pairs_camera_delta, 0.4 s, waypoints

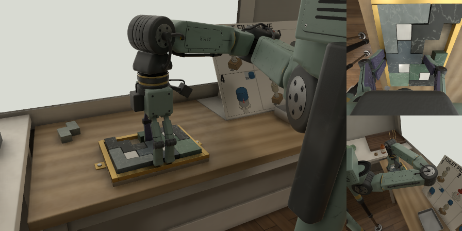R -40 71 598, 0 91 41, -40 -37 84, 90. Base. Camera 344, 0 -91 -41

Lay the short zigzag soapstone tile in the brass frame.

position x=-29 y=-48 z=-6 rotation rx=-0.1 ry=+10.4 rz=+4.3 | base forward=+0 left=+0 turn_left=+0.0
